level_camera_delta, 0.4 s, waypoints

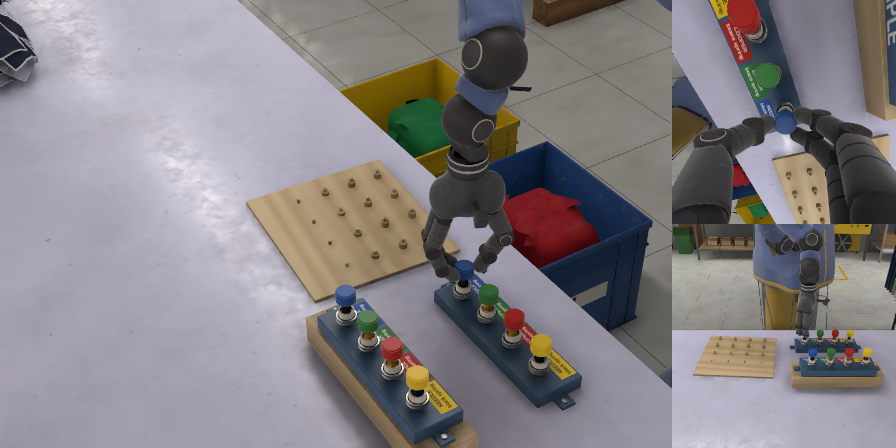R 151 1128 1311, 1 100 0, -99 1 -11, 22, tips 0 -24 177, 15 22 178, -15 19 179. Base. Camera 2124, -3 62 78, 100 4 0

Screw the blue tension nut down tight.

R501501499500527500483t500510497i500491498m500493497 B500500500
